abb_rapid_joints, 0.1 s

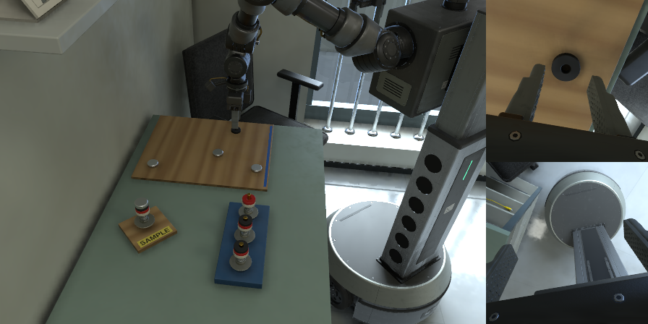R joints 140 -5 -93 112 -60 42 -142, 312 56 1075, 0 0 -100, 0 -100 0, 110. L joints -31 132 -18 121 -27 8 2, 347 534 831, 0 0 -100, 78 -63 0, 45. Torso joints 637. Base. Camera -642 1152 1616, 64 -42 -64, -53 -85 2
T_ROB_R: MoveAbsJ [139.8,-4.9,-92.6,112.2,-59.7,41.9,-142.3], vmax, fine, tool0;
T_ROB_R: g_MoveTo 110.0;
T_ROB_L: MoveAbsJ [-31.1,131.8,-18.0,120.7,-27.0,7.8,2.2], vmax, fine, tool0;
T_ROB_L: g_MoveTo 44.9;
Set_torso [637.2];
Set_base [0.0,0.0,0.0];

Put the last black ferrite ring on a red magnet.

T_ROB_R: MoveAbsJ [139.8,-4.9,-92.7,112.2,-59.7,42.0,-142.4], vmax, fine, tool0;
T_ROB_L: MoveAbsJ [-32.1,131.2,-17.8,120.5,-26.8,7.0,1.9], vmax, fine, tool0;
Set_base [0.0,-0.1,0.0];
